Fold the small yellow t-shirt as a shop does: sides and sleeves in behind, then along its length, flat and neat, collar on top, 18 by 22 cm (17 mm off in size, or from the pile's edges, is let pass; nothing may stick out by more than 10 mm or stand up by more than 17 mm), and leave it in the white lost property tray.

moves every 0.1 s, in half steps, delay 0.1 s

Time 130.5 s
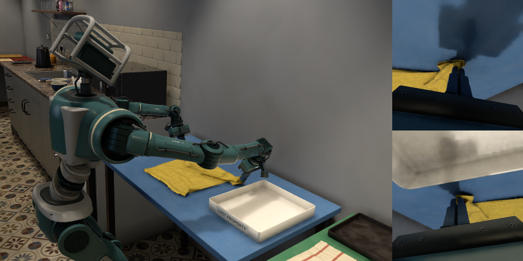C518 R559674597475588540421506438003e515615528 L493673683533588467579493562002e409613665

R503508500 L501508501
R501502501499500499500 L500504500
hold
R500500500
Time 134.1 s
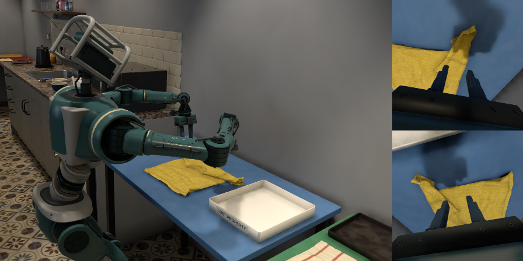C518 R528654589490598516421502438038e520604507 L495653668514598486579498561039e413598664

R412496493490500496500 L516496448508500506500
R407496496492500494500 L519496445507500507500
R405498495492500494500 L518498444507500507500
R400500494492500497500 L521498438507500507500
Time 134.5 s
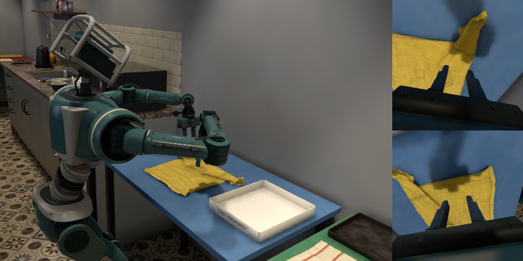C518 R510653588494599509421501439038e520604508 L499652658509599492579498561039e419596661

R395500496490500496500e499490542 L522498434507500507500
R391498497490500496500 L524500432507500507500
R393498496490500496500 L522500434507500507500
R410500496493500498500 L521498444506498506500
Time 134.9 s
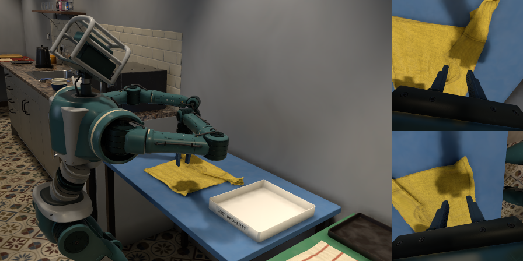C518 R489653587498600503421501439038e519602516 L503652644503600497579499561039e426595654

R436500498496500499500 L515498461504498504500
R466500500 L509500480
hold
hold
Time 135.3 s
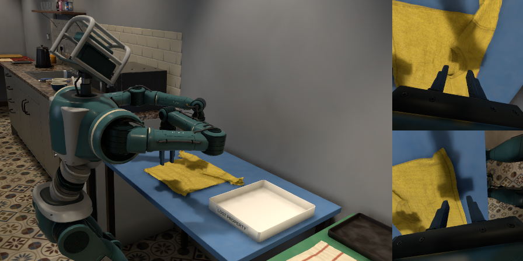C518 R474653587500600500421500438038e518602526 L506652636500600500579500562039e432594648

hold
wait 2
R500502503
hold
hold
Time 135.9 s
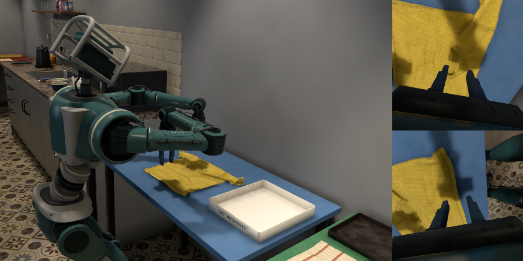C518 R474653587500600500421500439038e518603526 L506652636500600500579500562039e432594648

hold
R499506504 L506506486
R497514511 L510512473
R496524515 L517520461
R496530518 L520526455501500499497
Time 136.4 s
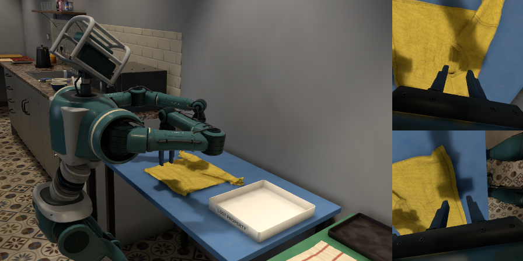C518 R474654588500600500421500438038e517603527 L507653633500600500579500562039e433595646

R496534518 L520532455501500499497
R497536517 L517534461
R497538514 L516536468500500500500
R496540513 L515538472
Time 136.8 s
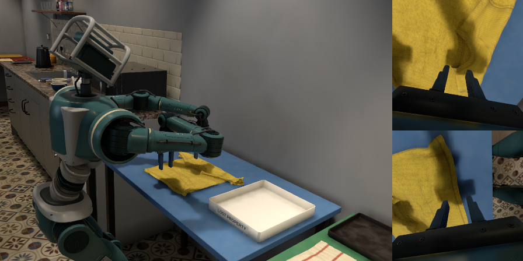C518 R473661592500600499421499439038e516607530 L511659624500600501579499562036e438598640

R496542510 L512540478
R496544507 L509542483
R497548506 L507544490
R496548504 L506548492
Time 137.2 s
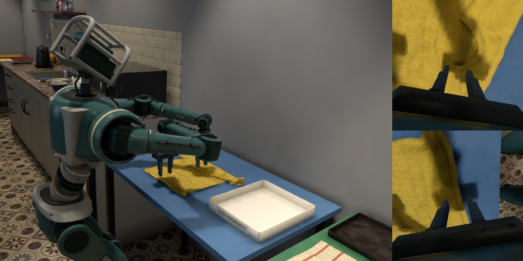C518 R472670594500600499421499438038e515612532 L514667619500600500579500562036e441603635

R497540503 L504540496
R499528501500500500500 L501528499
R500514500 L501514499
hold
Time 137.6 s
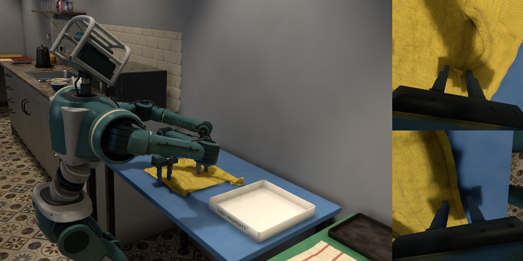C518 R472678594500600499421499438038e514616532 L515676618500600500579500562036e442607631

hold
R500500500
L499500501
R500502500
R500504500
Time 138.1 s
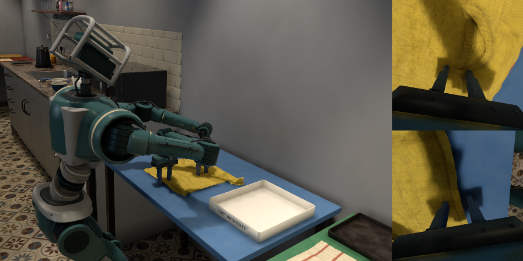C518 R472679594500600499421500438038e514616532 L515676618500600500579500562036e442608631

R500506500
hold
R500504500
R500506500
hold
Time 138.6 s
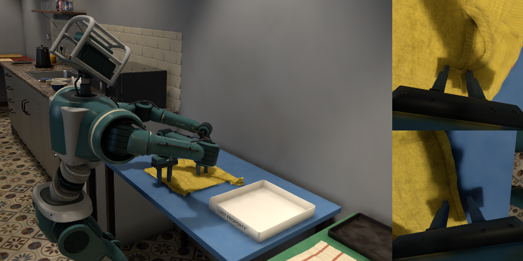C518 R472679594500600500421500438038e513617532 L515676618500600500579499562036e442608631

hold
R501504501499500501490
R504504501
R506504503499500501486
R506504503
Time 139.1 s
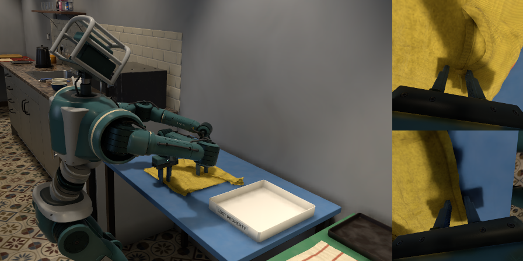C518 R472679595500600499421500438024e513617533 L515676618500600500579500562036e442608631

R503504503500500500490
R504504504
R506504503499500501494
R507504504499500501495
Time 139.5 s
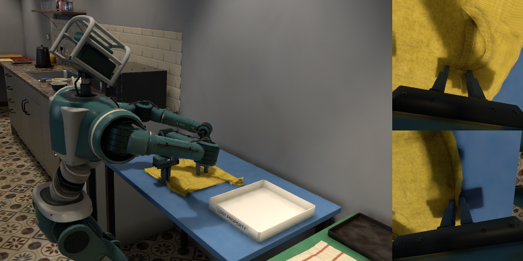C518 R473679596500600500421500439006e513617533 L515676618500600500579499562036e442608631

hold
hold
R501504501
hold
hold
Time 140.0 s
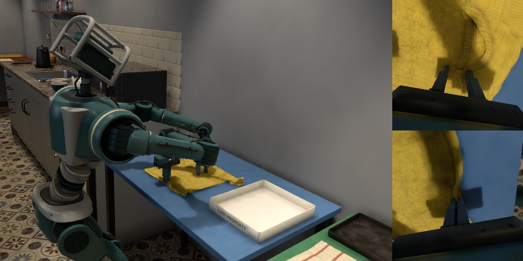C518 R474679596500600499421499439003e513617533 L515676618500600500579499562036e442608631

hold
L499500499500500500491
L496500496500500500482
L496500496
L494502497500502500490
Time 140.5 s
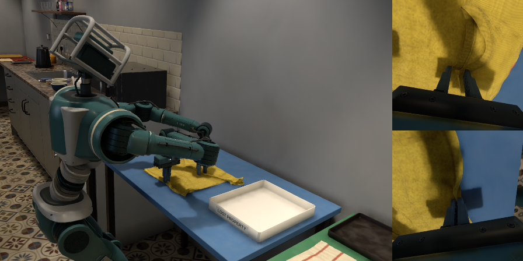C518 R474679596500600499421499439003e513617533 L514676618500600500579499562022e441608632

L494502497500500500491
L494500497500500500494
L496500496500500500495
L496502496
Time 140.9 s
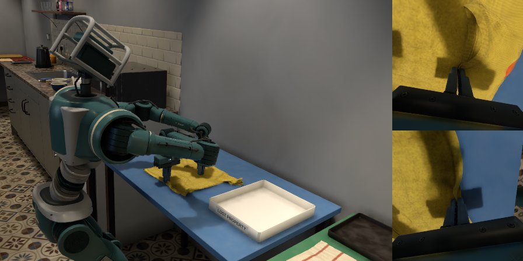C518 R474679596500600499421499439003e513617533 L513676617501600501579499562004e441607633

L496502496
hold
hold
hold
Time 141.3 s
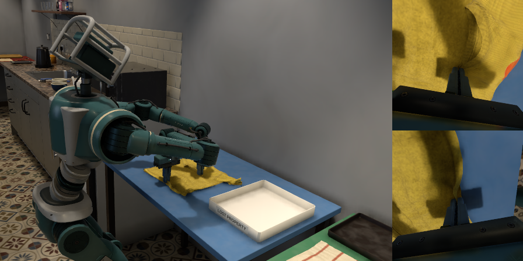C518 R474679596500600499421499439003e513617533 L512676616501600501579499562002e440607634

hold
hold
L501504501
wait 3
L501498501
L501492501
L503486503500500497500
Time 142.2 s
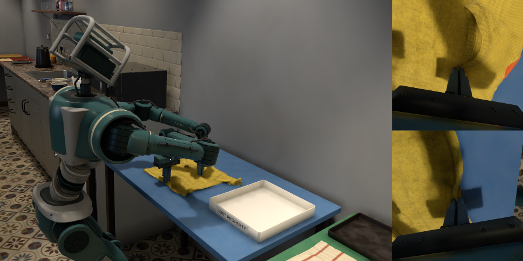C518 R474679596500600499421499439003e513617533 L512676616500600500579499562002e440607634

R499504499 L506478506500500494500
L510472507500500492500
R497504497 L514466509500500489500
R494504497 L520462512499500484500
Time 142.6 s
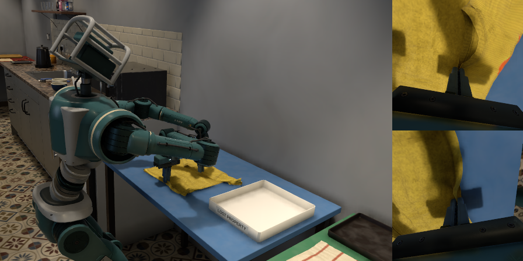C518 R474679596500600499421499439003e513617533 L514672617504600501579496562002e440605636

R492504494 L524458519499500482500
R487504493 L529456522500500480500
R486504491 L534458523500500477500
R485504490 L538464525500500477500
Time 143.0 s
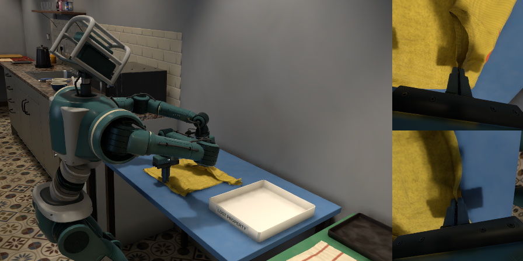C518 R473679596500600499421500439003e513617533 L518664621516599500578487562002e437601641

R482504490 L539474529499500476500
R479504487 L541490527500500475500
R476504484 L542502526500500475500
R475504483 L541512525500500475500
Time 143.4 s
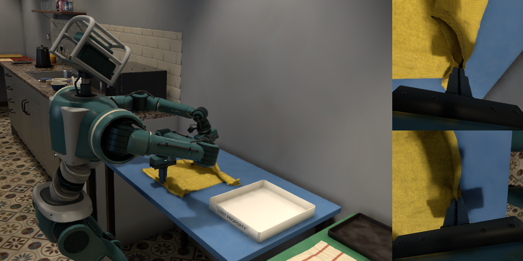C518 R470679594500600499421500439003e513617533 L526658626533594500574474562002e435599644

R473504484 L539516523499500476500
R475504486 L536520523500502477500
R475504486 L534524520500502477500
R478504486 L528528517502500479500
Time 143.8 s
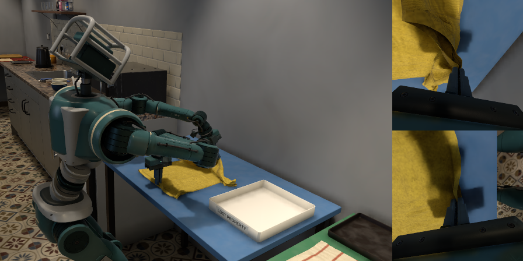C518 R465679591500600499421500439003e513618533 L534661631548587500569462561002e434604645

R479504487 L524534516500500483500
R485504490 L520534514500500486500
R486504491 L515536510500500489500
R489504491 L511532506499500490500
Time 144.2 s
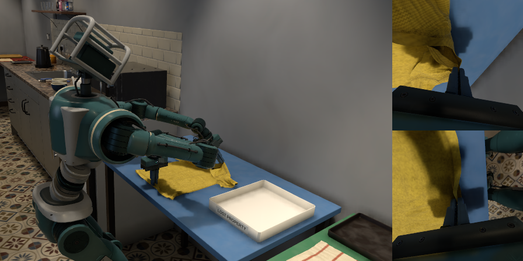C518 R461679589500600499421500439003e512619534 L540667635559581500564453561002e434610644

R490504493 L508526506500500492500
L506520503
R496504496 L504514501500500497500
hold
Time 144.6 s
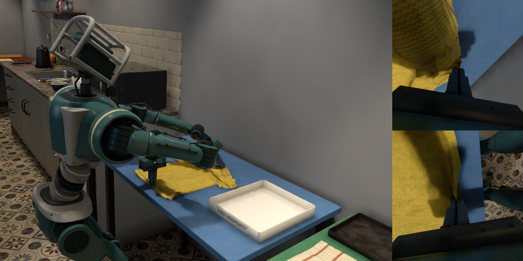C518 R459679588500600499421500439003e512620534 L542673636564577500561450561002e433614643

hold
hold
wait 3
L503500503501500499500
L508502506504498499500
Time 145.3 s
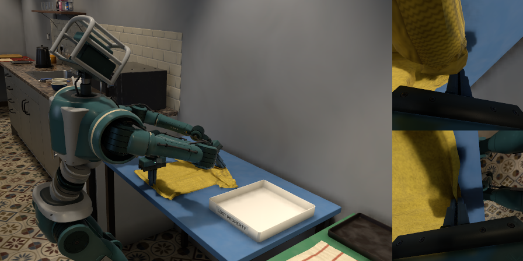C518 R459679587500600499421500439003e512620534 L542674636564577500561449561002e434614643

L514502509504498499500
L517502512506498500500
L520502514507498499500
L521502513507498499500
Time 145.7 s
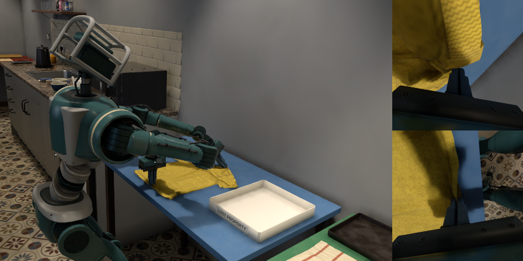C518 R459679587500600499421500439003e512620534 L545674638565576504560447560002e435615640

L518500510506498497500
L511500509504498499500
L506500506
hold
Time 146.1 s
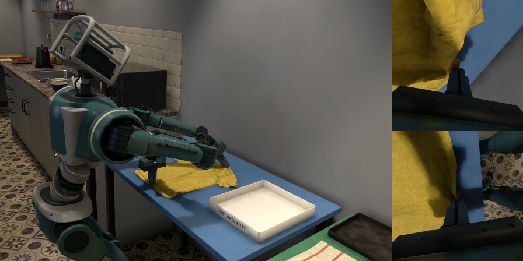C518 R459679587500600499421500439003e512620534 L547674640565576507558444559002e438616635

hold
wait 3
R496502496499500501512 L499504499500500500510
R492498494499500501527 L494506497500500500523
R490494493 L497502497
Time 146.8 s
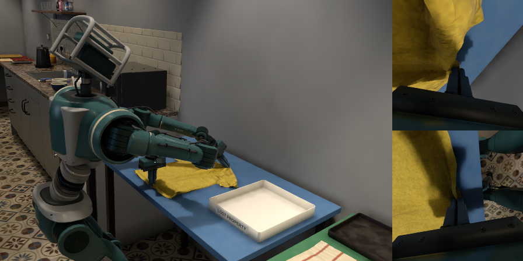C518 R459679587500600499421500439004e512620534 L548674640565576507558444559007e439616634

R492488494500500500519 L499494499500500500512
R494474494 L501478499
R496460496500500500504 L501456501500500500503
R497452497500502500500 L501436501501502501500
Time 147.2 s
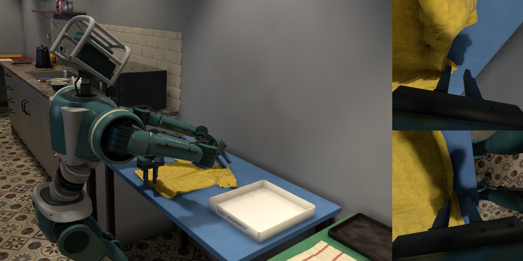C518 R457677586500600499421499439032e512619535 L547672639565575507558444559027e438614636

R496454499500508500500 L499436504504506504500
R494462503500518500500 L491446506508514511500
R490472507500526500500 L481460512514522517500
R487478513500530500500 L470468521517526517500
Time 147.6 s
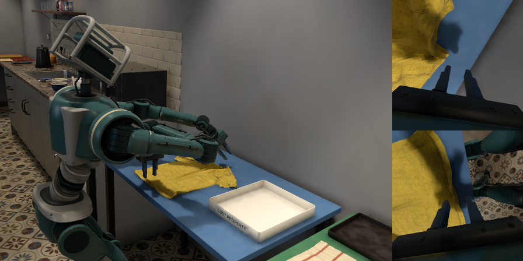C518 R456667586500600499417499444035e513615536 L547660640563577507563444554030e438607639

R487480518500530500503 L460472528517526517503
R484484521500530500500e488490528 L453476532517524517500
R481486524500530500500 L449478536518524519500
R480488525500530500500 L443482539518526519500
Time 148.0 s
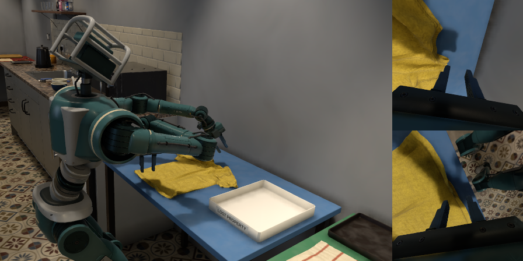C518 R454663589500600499407500463038e511614541 L539653645554584506578447535033e434602645

R478490527500530500500 L440484542517526517500
R477490528500530500500 L440488542515524519500
R478492527500530500500 L441490540515524519500
R481496527501530499500 L444494537518526519500
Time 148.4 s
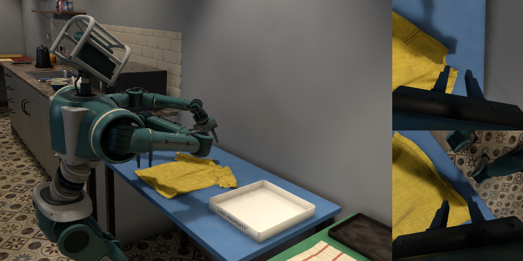C518 R449661595500600499401500484038e507613548 L527650654544589508588455513033e427597653

R483498525501532499500 L447498535517526517503
R483500522500532500500 L453498529511528517500
R484500521501532501500 L454500528504530516500
R486500520501532501500 L457502525501530516500
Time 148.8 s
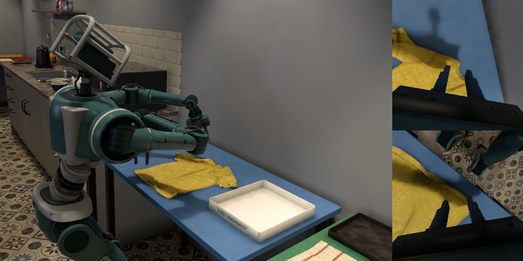C518 R445660600501600500400501507038e503614553 L516649661535593511594466491033e422594658

R487500521500532500500 L456504523501532516500
R487500521500532500500 L457504522501532516500
R487500521500532500500 L456506523501532516500
R487502521500532500500 L457508522501532516500
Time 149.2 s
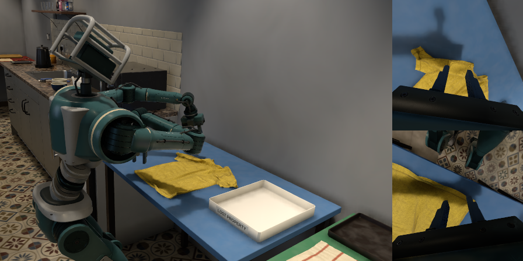C518 R442660604500600500404500530038e500615557 L507649666527596505592476469036e417594662

R488504522500532500500 L457508522501532516500
R488504522500532500500 L457508522501530516500
R490502521501532501500 L459510524501530516503
R490504521501532501500 L457514522501532516500
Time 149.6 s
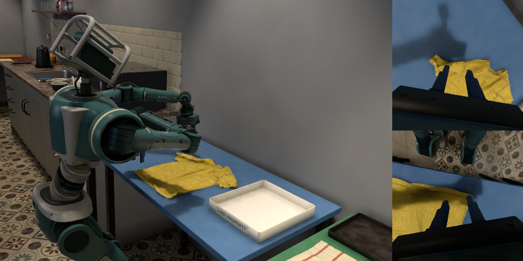C518 R440661609500600500414501551038e496616561 L498651671517599501585486448036e414594664

R491506523500532500500 L459516521501532516500
R490506524500532500500 L459518521501532516500
R491506523500530500500 L459518521501530513500
R494506517500524500500 L466516517500526511500
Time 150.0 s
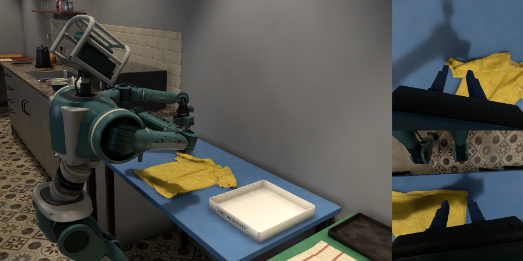C518 R438662613500600500428500570038e493617563 L490654675506600500572496430039e412595665

R494504511500518500500 L477512511500518508500
R497502506 L490508504501508504500
L497502503501502501500
hold
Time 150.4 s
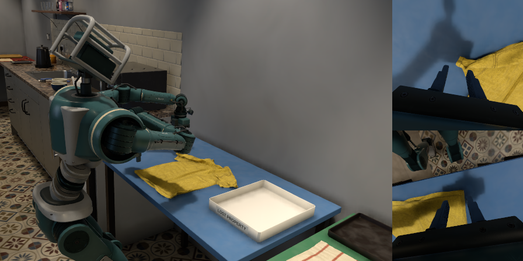C518 R437662616500600500438500579038e491618565 L484657678500600500562500421039e410596666

hold
hold
hold
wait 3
R500502503e500502500 L513500490501500499497e507492496
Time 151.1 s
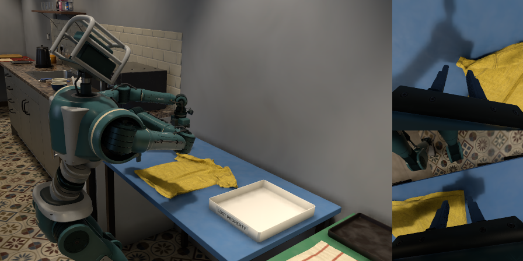C518 R437662616500600500438500578038e491618565 L484657678500600500562500421039e410596666

R499506504e501494501 L527502479503500494493
R500510506e499500501 L540504469503500492500
R500512506e499500501 L546510464504500490495
R498516507e496506501 L549514464504500490500
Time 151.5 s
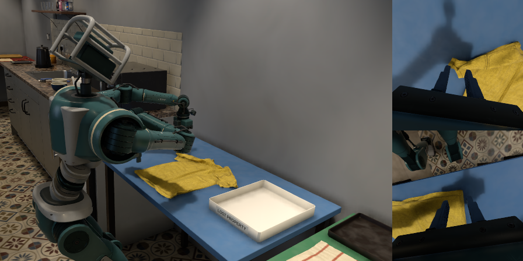C518 R437664617500600500438500578038e491618565 L490657673504600502562499421028e413595665

R500518508 L549518464504500490495
R500520508 L546520467504500490500
R500522506500500500497 L543522469506500489495
R500522506 L540526472504500487500
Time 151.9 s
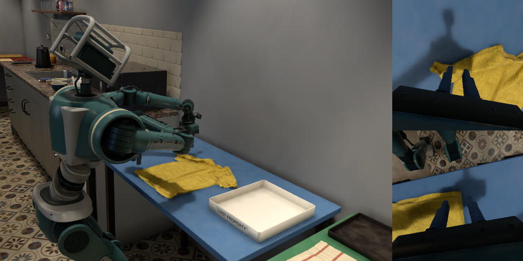C518 R436668618500600500438500578038e490619566 L500661666511599505561497421018e419597661

R500522506 L539528474504500487495
R500524506 L536530476504500490500
R500526506 L534532478504502490497
R500528506 L530538482504502490500
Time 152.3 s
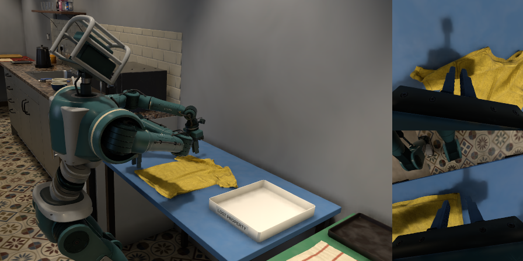C518 R436673619500600500438500579035e489621566 L508667661519598508561495421009e423601657

R499528504 L527542485504500490500
R499524504 L521540488503500492500
R500518503 L516530493503500494500
L506516497501500499497
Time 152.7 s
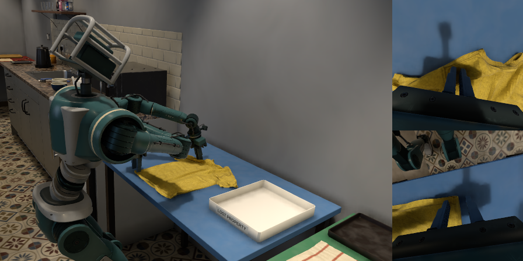C518 R436678620500600500438500578035e488624565 L513675658525596511560493421008e426605654

R500504500
L500500500500500500507
hold
L500500500
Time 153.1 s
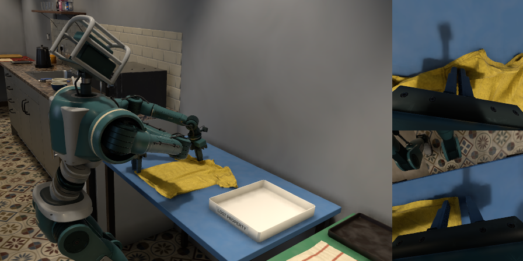C518 R436679620500600500438500578035e487624565 L514676657525596511561493421006e426607653

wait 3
R500502500 L500502500
hold
R500504500 L501504501
R500504500 L501504501
R500504500
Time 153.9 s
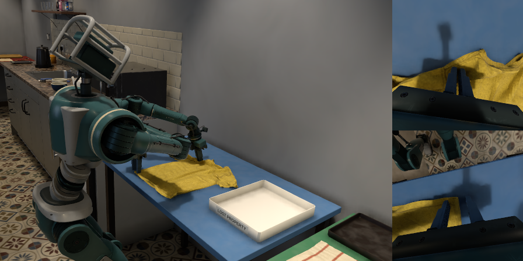C518 R436679620500600500438500578035e487625565 L514677658525596511561493421006e427607653

R500504500 L500504500
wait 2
R501504499500500500492
R503504494
R504504493501500501485
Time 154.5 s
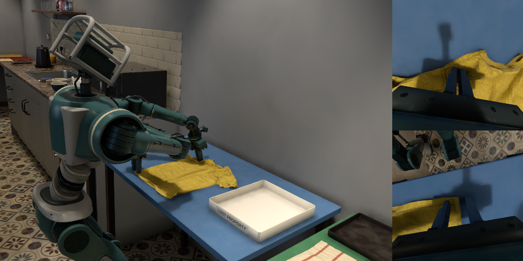C518 R436679620501600500438501578029e487625565 L514677658525596511561493421006e427607653

R507504493
R507504493500500500491
R507504493
R506504492500502500495
